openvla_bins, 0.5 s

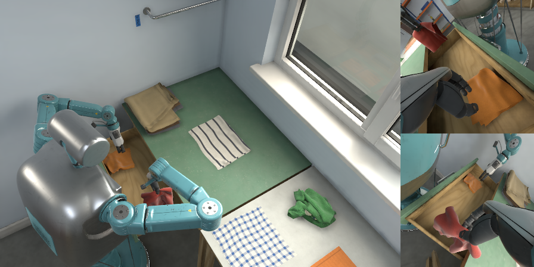R -199 261 1476, 14 82 55, -48 -43 76, 0, tips 15 39 124, 20 53 125, 4 54 125. L -453 77 1778, -15 48 86, -56 -76 33, 31, tips 15 -24 124, 21 -69 125, 4 -70 125. Base. Camera 2218, 3 -62 -78

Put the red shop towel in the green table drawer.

122 157 172 128 128 128 0 128 128 128 128 128 128 128 128 128 128 128 128 128 128 128 83 128 128 128 128 128 128 128 128 128 128 128 128
